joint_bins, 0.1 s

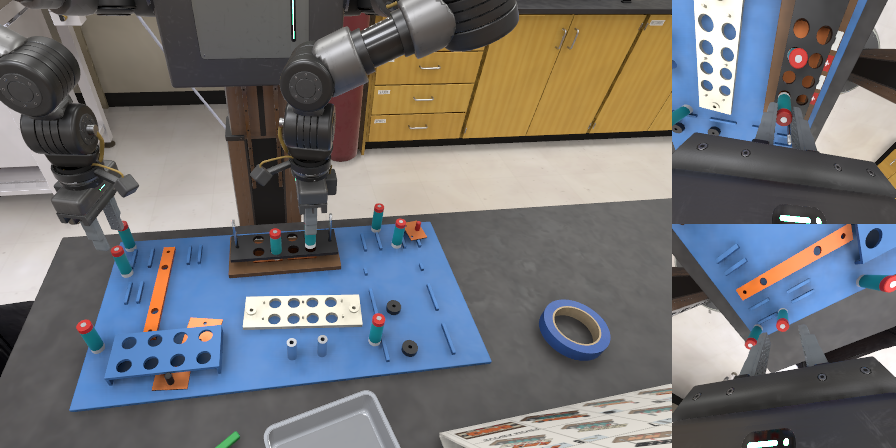R joints 109 39 -124 126 -64 0 98, 426 -275 120, 0 0 -100, 96 -26 0, 41. L joints 104 8 -116 116 -63 2 -76, 427 78 110, 0 0 -100, -100 1 0, 20. Torso joints 839. Base. Camera 1005 12 662, -71 14 -69, 15 99 5

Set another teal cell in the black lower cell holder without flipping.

128 128 128 127 128 128 127 95 128 128 128 127 128 128 127 2 128 128 128 128
